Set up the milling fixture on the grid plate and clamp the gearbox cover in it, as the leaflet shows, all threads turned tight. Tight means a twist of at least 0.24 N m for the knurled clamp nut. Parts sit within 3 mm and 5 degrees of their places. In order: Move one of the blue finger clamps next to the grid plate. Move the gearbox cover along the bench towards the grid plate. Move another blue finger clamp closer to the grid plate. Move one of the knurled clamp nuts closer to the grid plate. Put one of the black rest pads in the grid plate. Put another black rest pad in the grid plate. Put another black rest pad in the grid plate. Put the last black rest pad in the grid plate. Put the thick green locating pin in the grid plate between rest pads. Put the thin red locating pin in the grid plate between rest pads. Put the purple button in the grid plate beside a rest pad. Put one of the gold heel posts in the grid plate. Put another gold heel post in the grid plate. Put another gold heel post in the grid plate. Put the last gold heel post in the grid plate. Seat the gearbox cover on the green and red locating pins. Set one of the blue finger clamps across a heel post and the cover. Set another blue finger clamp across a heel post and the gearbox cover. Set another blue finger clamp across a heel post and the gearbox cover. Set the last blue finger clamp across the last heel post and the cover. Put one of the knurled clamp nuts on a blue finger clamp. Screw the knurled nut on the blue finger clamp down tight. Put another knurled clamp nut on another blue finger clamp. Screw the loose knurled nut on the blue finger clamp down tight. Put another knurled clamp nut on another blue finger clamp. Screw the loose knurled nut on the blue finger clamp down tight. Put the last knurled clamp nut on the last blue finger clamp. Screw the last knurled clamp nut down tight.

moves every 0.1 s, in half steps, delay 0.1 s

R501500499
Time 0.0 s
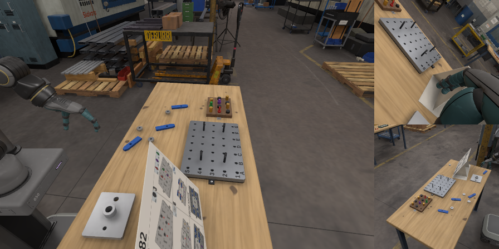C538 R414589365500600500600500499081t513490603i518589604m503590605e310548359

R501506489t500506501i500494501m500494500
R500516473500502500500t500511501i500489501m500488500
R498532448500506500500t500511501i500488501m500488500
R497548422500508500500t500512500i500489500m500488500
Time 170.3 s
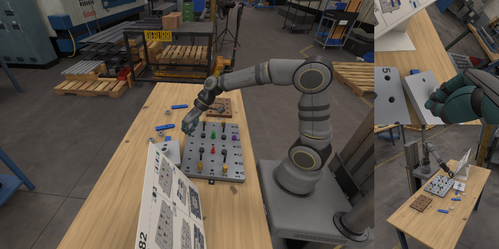C538 R501624397500600500410500457000t512545600i519544606m503543605e585550371

R479506498500498497500t500481504i502510502m500510501
R458512495500494494500t499468505i501523503m500521502
R430520491499490490500t499462503i501526502m500523501
R406528488499486487500t500474500i500521499m501520499
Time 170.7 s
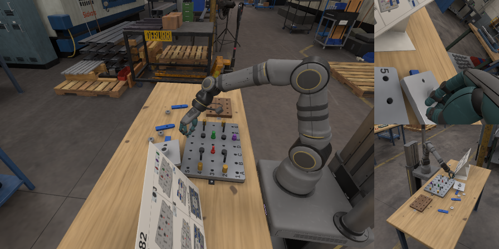C538 R497625397502600500411501455021t511524604i520558608m503557607e580552374

R390536486498484486500i499511498m501512499
R388542483501484486500t501495500
R400548485501486486500i499501499
R421550488501488489500
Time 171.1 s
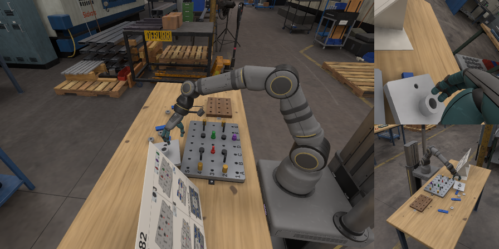C538 R480631394510599500416509447055t512505604i519573606m504572605e563564381

R448546493500492492500t501501501i499499499
R472538496502494496500
R489524499
hold
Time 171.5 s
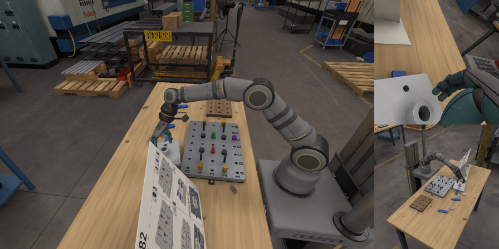C538 R472638393516599501419513443054t513505604i518572605m504572606e555571383

hold
hold
hold
R503510500
R503522500
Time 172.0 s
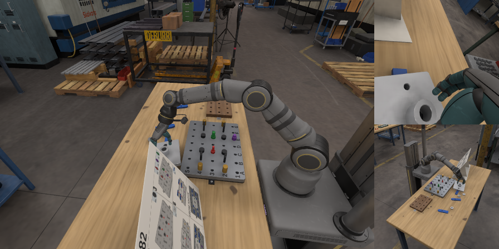C538 R471640393515599501419513443054t513506605i518572605m504572606e555572383

R506530500
R504530502
R504522502
hold
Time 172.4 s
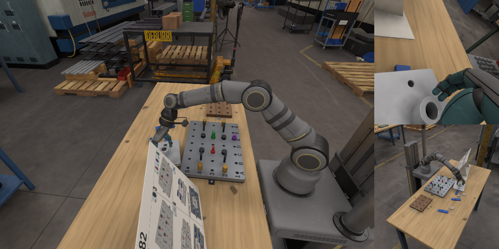C538 R472644393515599501419513443054t513506605i518572605m504572606e555573383

hold
R500500500t500501500i500497500m500497500
Rt500504500i500495500m500495500
Ri500495500m500495500
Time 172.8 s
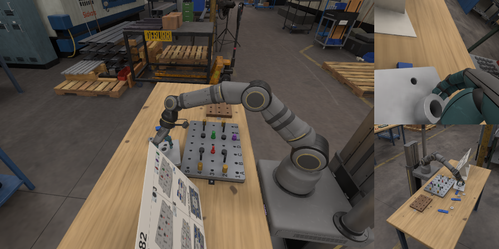C538 R472645393515599501419513443052t513506605i518571605m504571606e555573384

Rt500504500i500495500m500495500
Rt500504500i500495500m500495500
Rt500504500i500495500m500495500
Rt500504500i500495500m500494500
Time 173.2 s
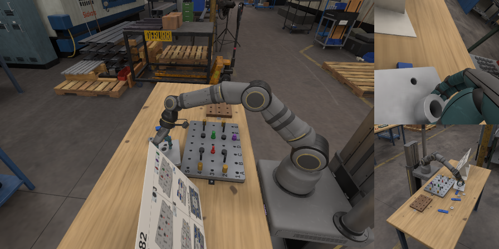C538 R472645393515599501419513443041t513511605i518565605m504565606e555573384

Rt500504500i500495500m500494500
Rt500504500i499500500m500499500
Rt500507499i499496499m500497499
Rt501523494i499486496m500492497
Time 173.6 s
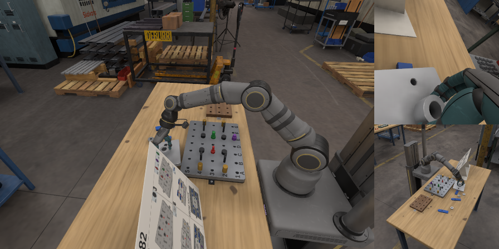C538 R472645393515599501419513443035t513514605i517562605m504561606e555573384

Rt503535487i499477492m500487495
R500496500t502528491i500482495m500489496
R500480500t502529491i500480495m500488496
R504460502499502501500
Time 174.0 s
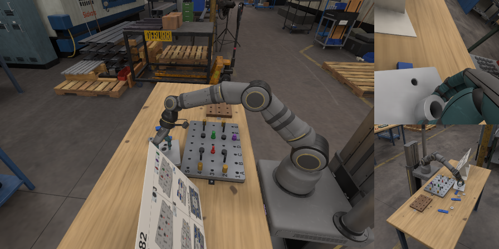C538 R472645393515599501419513443032t513516604i518560605m503561605e555573384

R521432505498506504500t502532489i499478493m501486496
R543412509500508506500t503536486i499476491m501485495
R576406518500510508500t504539483i499474489m501484494
R602416523500512508500
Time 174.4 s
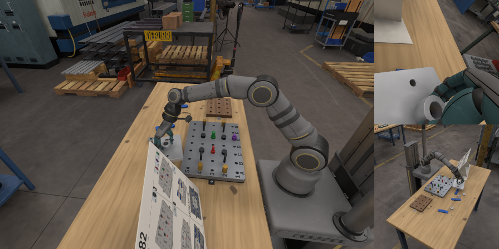C538 R476636394513599500417511445031t512516605i519559605m503560606e559568383

R622438530500514508500t505539483i497475490
R632456529501514507500m501483494
R636470531501514507500
R636478531501514507500
